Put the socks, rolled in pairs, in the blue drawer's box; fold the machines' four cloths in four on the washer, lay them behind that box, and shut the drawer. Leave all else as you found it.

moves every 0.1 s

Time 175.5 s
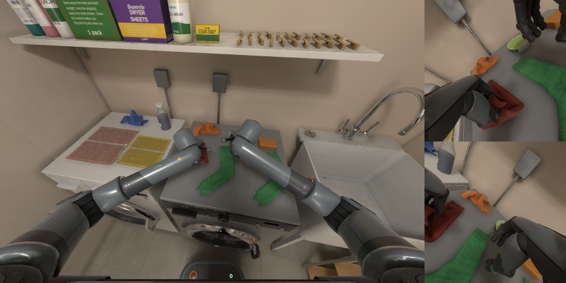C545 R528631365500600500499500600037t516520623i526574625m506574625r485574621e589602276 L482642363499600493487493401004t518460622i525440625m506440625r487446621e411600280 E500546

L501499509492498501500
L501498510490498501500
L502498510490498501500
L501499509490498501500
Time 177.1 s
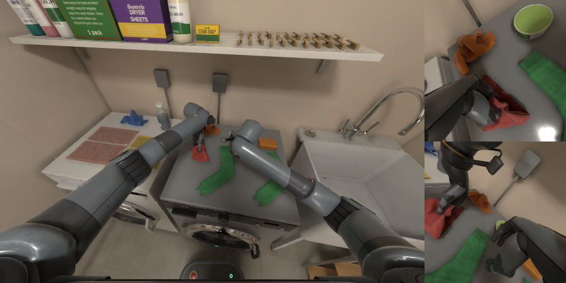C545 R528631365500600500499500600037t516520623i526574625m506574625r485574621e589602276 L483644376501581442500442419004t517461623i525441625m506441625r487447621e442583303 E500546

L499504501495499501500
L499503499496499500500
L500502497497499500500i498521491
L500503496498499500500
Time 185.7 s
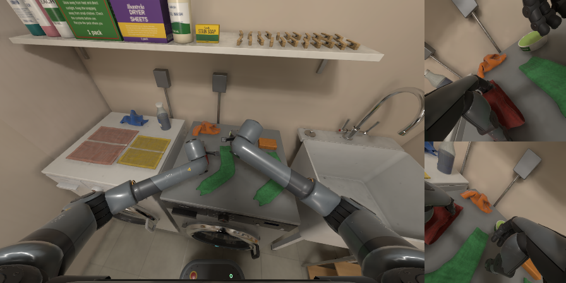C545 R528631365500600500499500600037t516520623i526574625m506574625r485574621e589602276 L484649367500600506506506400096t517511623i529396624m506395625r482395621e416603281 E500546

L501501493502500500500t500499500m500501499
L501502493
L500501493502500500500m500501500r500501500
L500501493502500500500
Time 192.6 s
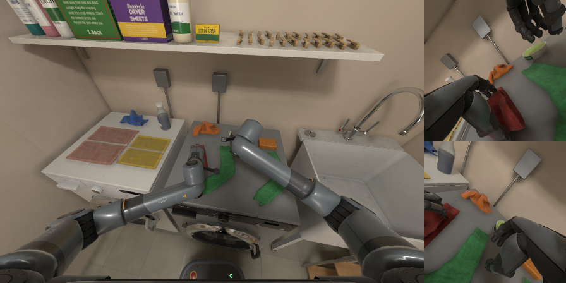C545 R528631365500600500499500600037t516520623i526574625m506574625r485574621e589602276 L484647360498593536506536407085t517503624i528402625m506401625r483401621e410607271 E500546

L498500497504500500500t500501500i500501500m500501500r501506500
L498499498504500500500t500495501i500505501m500503500r501507500
L499499498504500501500t500498500i500502500m500502500r500501500
L499500497504500501500t500497500i500503500m500501500r500502500
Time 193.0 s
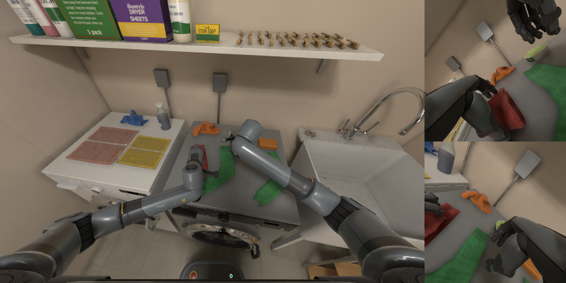C545 R528631365500600500499500600037t516520623i526574625m506574625r485574621e589602276 L483646359498591541505542409078t517500624i528406625m506404625r483408621e409607269 E500546

L499501497t500491501i500506501m500503500r500502500
L499502499499500500500t499499500i500503500m500505500r500504500e499498502
L500503501495500499500t499499499i500503500e500497505
L500504501492499499500m500505500
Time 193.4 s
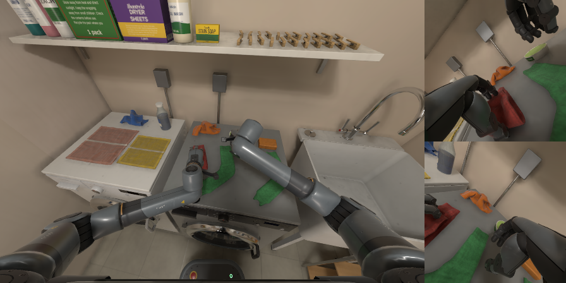C545 R528631365500600500499500600037t516520623i526574625m506574625r485574621e589602276 L483647358497591542505542409070t517496625i527410625m506407625r484410621e408607269 E500546

L500504501492500500500t500499499
L500504501492500500500t500492501i500505500m500503500r500505500
L500504500492500499500t501479500i499512500m500507500r501506500
L500505501493500499500t501500500i500499500m500500499r500499500
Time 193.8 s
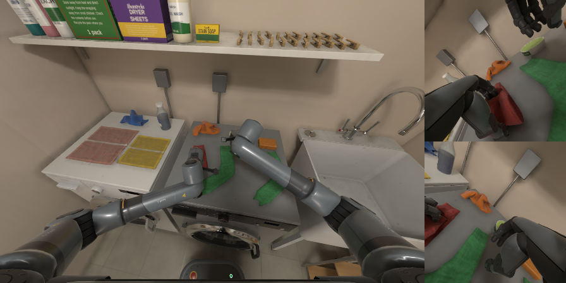C545 R528631365500600500499500600037t516520623i526574625m506574625r485574621e589602276 L483649358498596528506528404059t517490624i527416625m506412625r484414621e409606271 E500546

L500504501493500500500t500506499m500498500
L500502500
Lt499510499
L500502499500500500500t500509500
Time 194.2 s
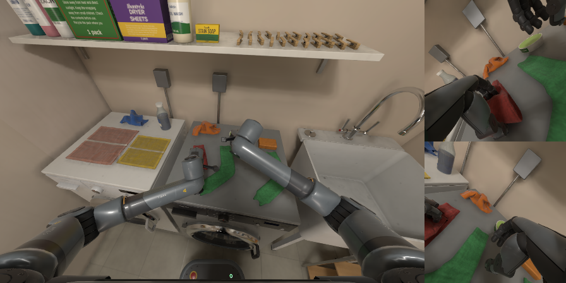C545 R528631365500600500499500600037t516520623i526574625m506574625r485574621e589602276 L483650358498597522506522403064t517492623i527411625m506411625r484411621e410606272 E500546

Lt500508500
Lt500507500
Lt500501500i500501500m500503500r500503500
L499503501t500499500i500500499m500501500r500505500
L499503502t500494500i500502500m500502500
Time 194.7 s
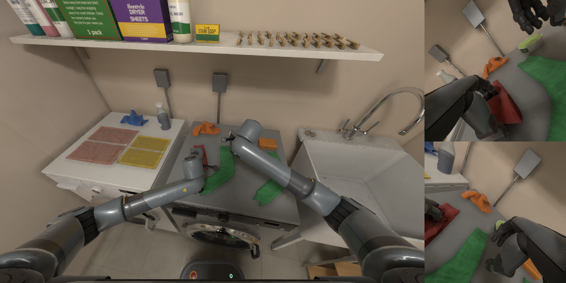C545 R528631365500600500499500600037t516520623i526574625m506574625r485574621e589602276 L483650359499598522506522403067t517495624i527412625m506412625r484414621e410606273 E500546

L499503503501500500500t500487500i500505500m500503500r500503500
L499503504502500500500i500506501r500502500
L499503505t501485499i499508500m500505499r500503500
L499503504t501486498i499509499m500507499r501506500
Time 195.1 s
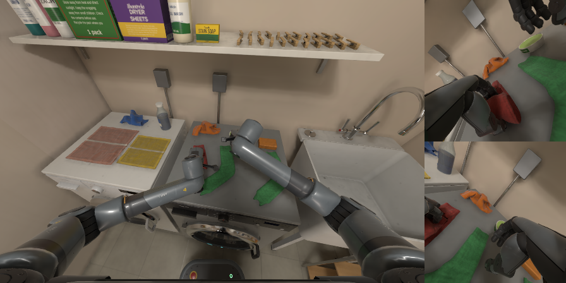C545 R528631365500600500499500600037t516520623i526574625m506574625r485574621e589602276 L483650360499597523506523403050t517484624i527418625m506415624r484417621e410606273 E500546

L499502504502500501500t501487498i499509499m500508499r501507500
L499501503t501489498i499509499m500508500r501508500
L500501502502500500500t500492499i499508499m500508500r501507500
L500501503t500494499i499507499m500507500r501507500
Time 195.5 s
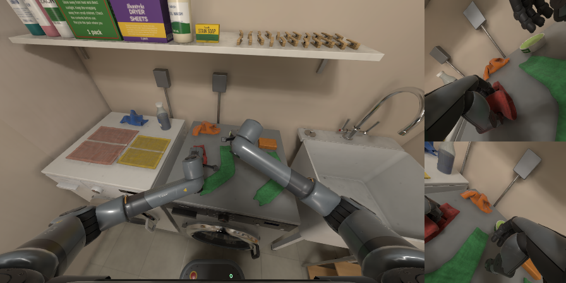C545 R528631365500600500499500600037t516520623i526574625m506574625r485574621e589602276 L483651361498597525506525403025t518469621i526429624m506426624r485426621e411606273 E500546

L500501503502500500500t500495499i500506499m500506499r501506500
L499501503t500496499i500505499m500506499r500505500
L499502502502500500500t500496500i500504500m500505500r500504500
L500501502t500496500i500504500m500504500r500504500
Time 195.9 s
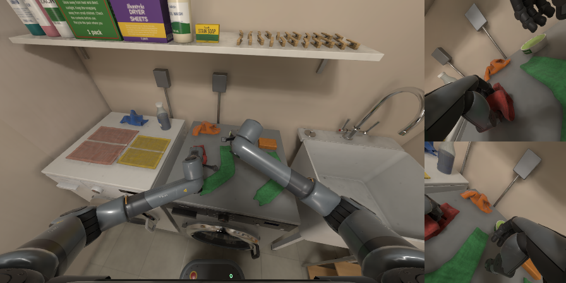C545 R528631365500600500499500600037t516520623i526574625m506574625r485574621e589602276 L482651363498596528506528404017t518466621i525433623m506431624r486432621e411606273 E500546

L500501502502500500500t500495499i500505500m500504500
L500502503502500500500t500493498i500506499m500505499r500504500
L500502503503500500500i500506499
L500502503503500500500m500504500r500503500e500499501
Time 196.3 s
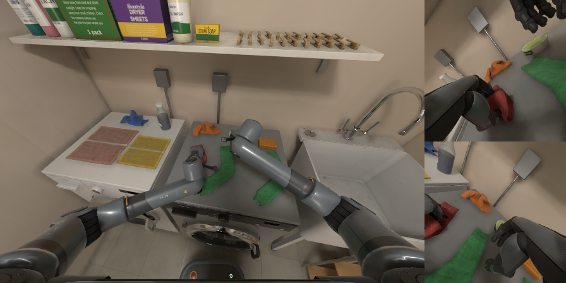C545 R528631365500600500499500600037t516520623i526574625m506574625r485574621e589602276 L483651364498595532506532405012t517464621i525436624m506434623r486436621e411607273 E500546

L500502503504500500500t501493499i500505499m500504500r500502500e500499501
L499502503504500501500i500505499r500502500
L499503502505500500500t501493498i500506499m500504499r500502500
L499503502506500500500t501492498i499507499m500505499r500503500
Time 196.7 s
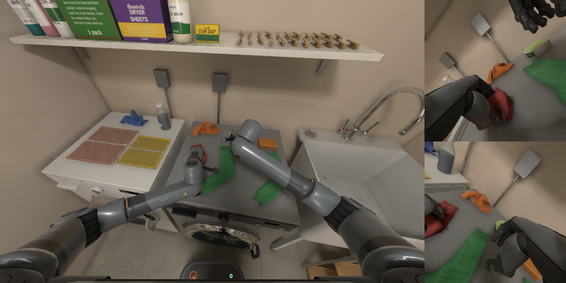C545 R528631365500600500499500600037t516520623i526574625m506574625r485574621e589602276 L482651365498592539506539408010t518463621i525436624m506435624r486438621e411607272 E500546

L500503502507500501500i499507498
L500503502508500501500i499507498m500505499
L500503501505500500500t501491498i499508498m500505499r500502500
hold
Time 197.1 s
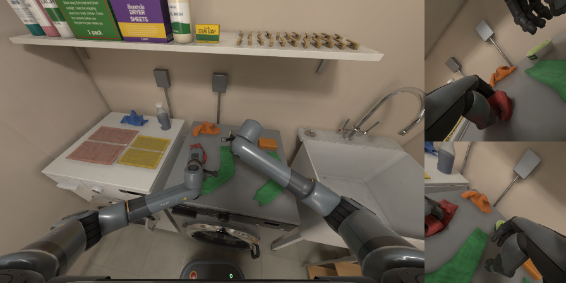C545 R528631365500600500499500600037t516520623i526574625m506574625r485574621e589602276 L482651366497589546505547412009t518462622i525436625m506436625r486440621e411608271 E500546

Lt501491497m500505498r500502500
Lt501491497i499509497m500506498r500503500
L500503501500500500500
hold
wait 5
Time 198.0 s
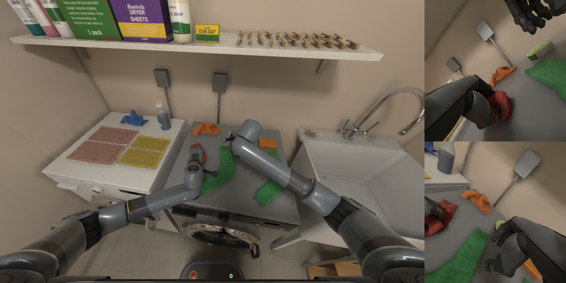C545 R528631365500600500499500600037t516520623i526574625m506574625r485574621e589602276 L482651366497588547505547412008t518462622i525437624m506437625r486442622e411608271 E500546

L499498503494499500500
L499493504489499499500
L499491505487500499500
L499489506486500499500e500489515
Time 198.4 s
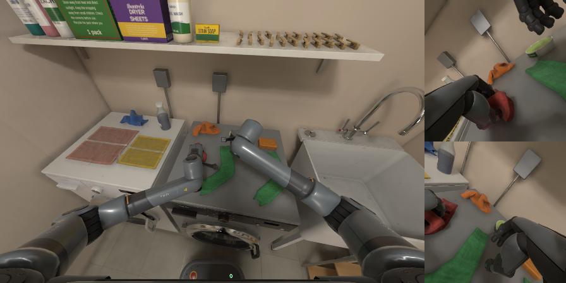C545 R528631365500600500499500600037t516520623i526574625m506574625r485574621e589602276 L482649367498595532506532406008t518463622i525437624m506438624r487443622e412606273 E500546

L500489507486500499500
L500489509486499499500
L500489510486499499500t501489496m500505498
L500489510486499499500
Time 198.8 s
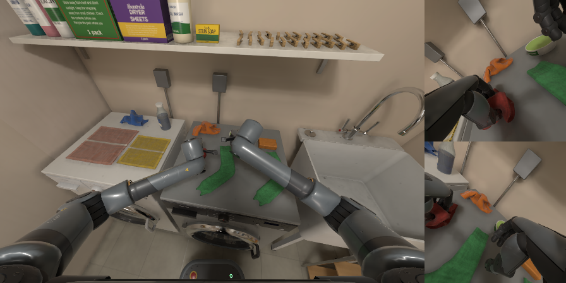C545 R528631365500600500499500600037t516520623i526574625m506574625r485574621e589602276 L482644370499599511508511401008t518463622i525438624m506438624r487443622e414602281 E500546

L499490510485499499500
L499491510486499499500
L500494506492499499500
hold
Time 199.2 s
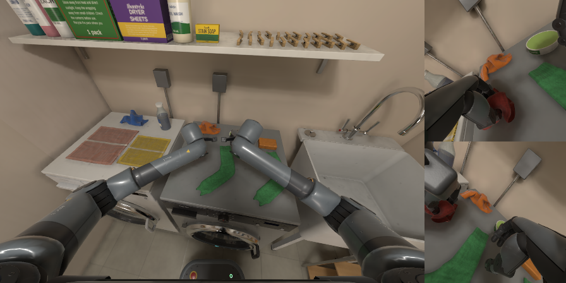C545 R527631365500600500499500600037t516520623i526574625m506574625r485574621e589602276 L482641373501600495509495401008t518463622i525438624m506439624r487443621e418598287 E500546

L500499499
hold
hold
hold
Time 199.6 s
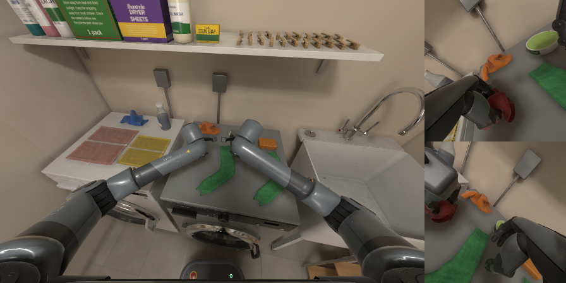C545 R528631365500600500499500600037t516520623i526574625m506574625r485574621e589602276 L482641373501600495509495401008t518463622i525438624m506439624r487443621e418598287 E500546

L499499496496501500500
L498498491492503500500
L497497489491504499500
L496497489491503499500
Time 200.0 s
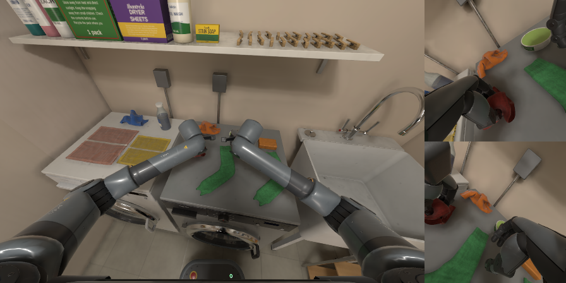C545 R528631365500600500499500600037t516520623i526574625m506574625r485574621e589602276 L481640369501599485505485401008t518463622i525438624m506439624r487443621e417597287 E500546

L497497490492503500500
L497498491492503500500e497494504
L497499491491503500500
L498499492492503500500
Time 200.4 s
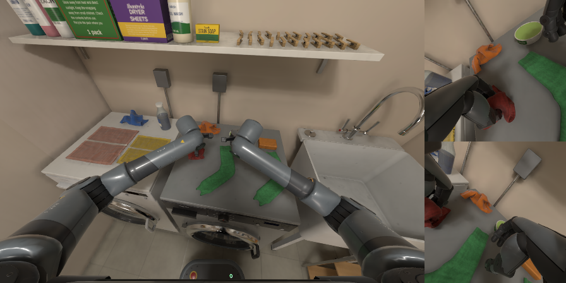C545 R528631365500600500499500600037t516520623i526574625m506574625r485574621e589602276 L480640364500596472501472404007t518463622i525438624m506439624r487443621e416595288 E500546

L498498493493503500500
L498499493492502500500m500504499
L498500494492502500500
L498501497493502500500
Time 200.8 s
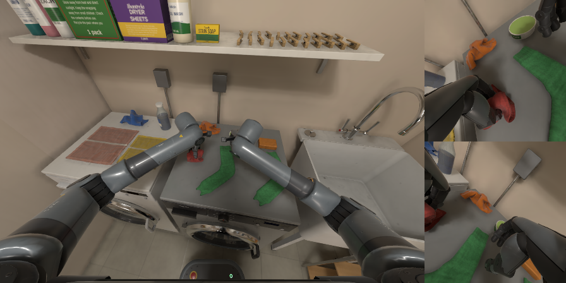C545 R528631365500600500499500600037t516520623i526574625m506574625r485574621e589602276 L479639361499592462497462408007t518463622i525439624m506439624r487443621e416594290 E500546

L498501501493501500500
L499501504493500500500
L499501506493500500500
L499502507493500501500
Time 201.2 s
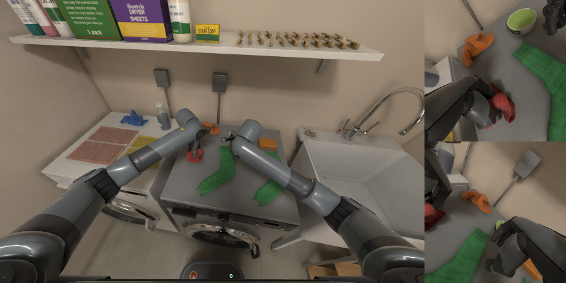C545 R528631365500600500499500600037t516520623i526574625m506574625r485574621e589602276 L478640363499588452497452412007t518463622i525439624m506439624r487443621e420592293 E500546

L500502508493500501500
L499503509494500500500
L500504509494500500500
L500503510494500500500
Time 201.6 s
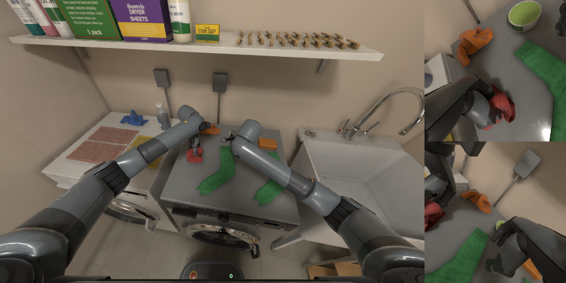C545 R528631365500600500499500600037t516520623i526574625m506574625r485574621e589602276 L478641366498582443497443418007t518463622i525439624m506439624r487443621e426589297 E500546

L500504510495500500500
L500504509496500500500
L500505509496500500500
L501505509496500500500
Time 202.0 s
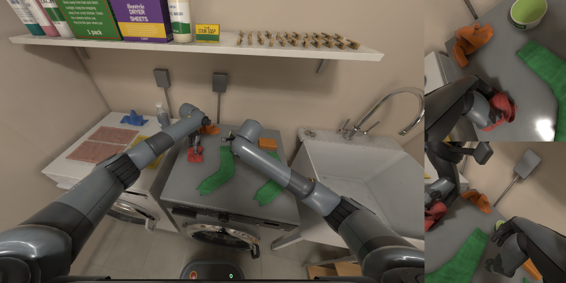C545 R528631365500600500499500600037t516520623i526574625m506574625r485574621e589602276 L478643370498578438497438422007t518463622i525439624m506439624r487443621e434585301 E500546

L500505507496500501500
L500505506497500500500
L500505505498500500500
L500505504498500500500i499507498
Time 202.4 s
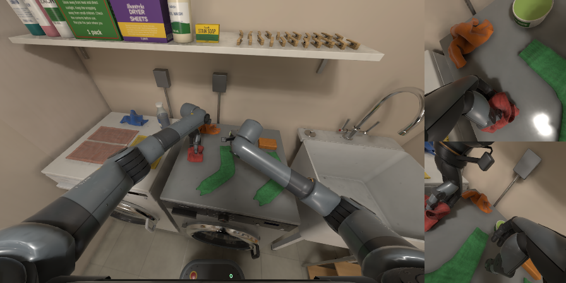C545 R528631365500600500499500600037t516520623i526574625m506574625r485574621e589602276 L478645373498575433497433425007t518463622i525439624m506439624r487443621e442581304 E500546

L500504502
L500503501
L500504499
L500504499
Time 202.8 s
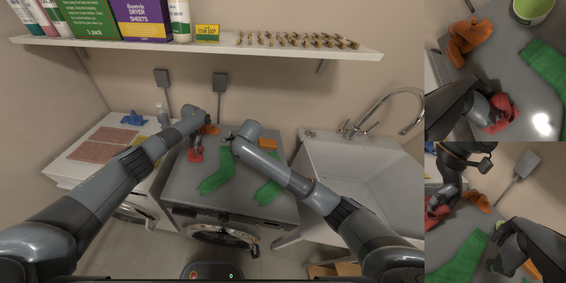C545 R528631365500600500499500600037t516520623i526574625m506574625r485574621e589602276 L478647373498574433497433426007t518463622i525439624m506439624r487443621e445580304 E500546

hold
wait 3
Lt501491497i500506499m500503499r500499500
Lt500499500i500501500m500499500r500495500
L500499501t499509501i500495500m500494500r499492499
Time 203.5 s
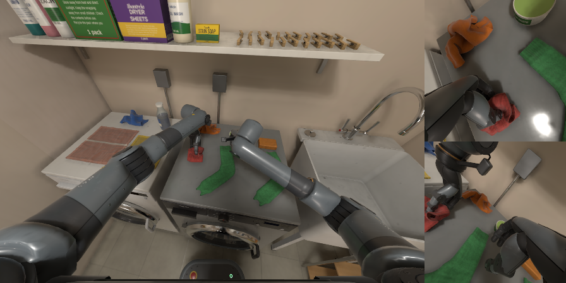C545 R528631365500600500499500600037t516520623i526574625m506574625r485574621e589602276 L478647373498574433497433426009t517464623i525438624m506438624r486440621e445581304 E500546

Lt499511501i501493500m500493500r499489500
L500499501t500511500i501493500m500493500r499492500
L500499501t500508500m500497500
L500499502t500503500i500499500
